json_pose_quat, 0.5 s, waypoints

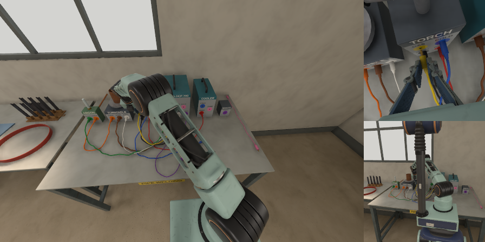R 657 386 912, 42 -1 -91, -1 -100 0, 14. Base. Head -4 46. Camera 0 129 1481, 69 -5 -72, -7 -100 0
{"arm": {"position": [0.657, 0.386, 0.912], "rotation": [0.003, 0.977, -0.006, 0.214], "gripper": 0.014}, "base": [0.000, 0.000, 0.000], "head": [-0.071, 0.802]}

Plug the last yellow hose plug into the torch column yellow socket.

{"arm": {"position": [0.676, 0.385, 0.913], "rotation": [0.002, 0.976, -0.006, 0.218], "gripper": 0.000}, "head": [-0.068, 0.801]}
